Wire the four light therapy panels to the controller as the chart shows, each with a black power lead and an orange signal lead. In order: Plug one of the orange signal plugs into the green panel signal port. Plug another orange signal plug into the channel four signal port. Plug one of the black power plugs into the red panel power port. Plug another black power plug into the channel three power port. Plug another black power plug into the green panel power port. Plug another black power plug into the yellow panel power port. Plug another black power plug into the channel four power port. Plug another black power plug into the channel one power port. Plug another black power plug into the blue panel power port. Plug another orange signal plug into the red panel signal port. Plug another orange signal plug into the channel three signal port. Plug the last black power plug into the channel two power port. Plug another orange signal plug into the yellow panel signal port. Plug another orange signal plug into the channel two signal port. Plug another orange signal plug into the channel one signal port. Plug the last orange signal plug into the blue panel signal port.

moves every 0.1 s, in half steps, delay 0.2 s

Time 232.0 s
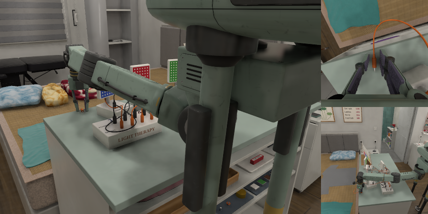C521 R408602518498600506593499537027e451541434

hold
hold
hold
hold
hold
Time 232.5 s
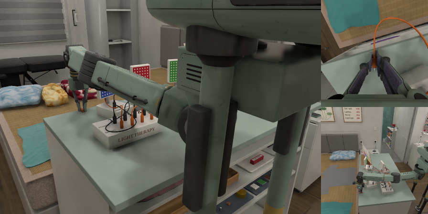C521 R408602518498600506593499537011e451541434

hold
R499478498
R500452496
R503418490500498500500
R503398486
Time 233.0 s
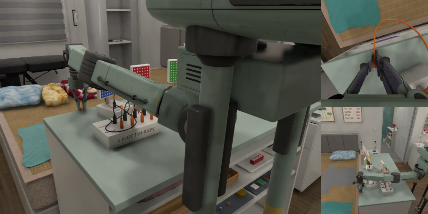C521 R407600517498600506593499537011e451540434

R505390481497498499500
R509392475497496499500
R513396467500496500500
R514396460503496501500
R524402456505496502500
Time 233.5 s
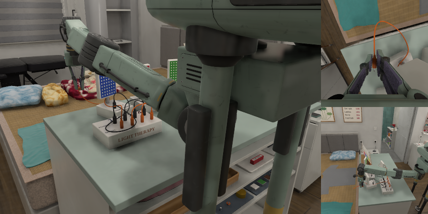C521 R409573512498600506592500540011e454528432

R533408453507496502500e487452423
R547412449512496502500e477468408
R557420449514496503500e472486408
R573436456516496507500e471502410
R588454467518496508500e469522422
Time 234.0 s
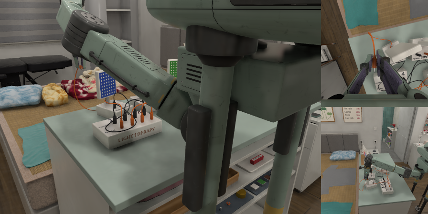C521 R418547500494599514590500543011e451514413

R600480482523496510500e469530433
R605506495528494511500e471540449
R599534512530494512500e473550463
R585558525531496514500e477546475
R566576532534496516500e480542476
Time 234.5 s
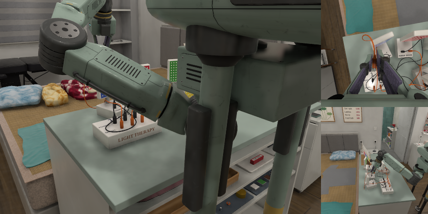C521 R443541495482593533588500547011e444519393

R547582531534496516500e483542479
R528590534536496516500e483548483
R511586534534496516500e483552490
R499584535535496518500
R492578535533496519500e486552501
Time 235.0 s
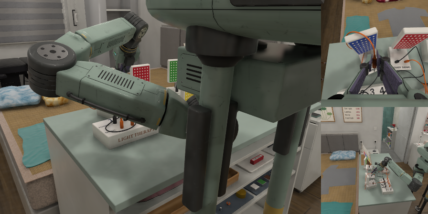C521 R456562503466574558586499551011e439530387

R490562530527498515500e491538504
R491544521519498510500e493532505
R495522510510500505500
R497510503
hold
